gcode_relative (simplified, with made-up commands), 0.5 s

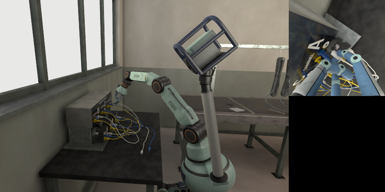R 566 -388 181, 44 2 -90, -89 -4 -45, 19, tips 0 28 102, 12 1 148, -12 1 148. Base. Camera 253 1047 599, 5 -97 -24, -100 -6 3

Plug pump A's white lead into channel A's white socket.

G91 G1 X9.5 Y-0.7 Z-2.7 A-0.2 B-0.1 C-0.5 S3.8
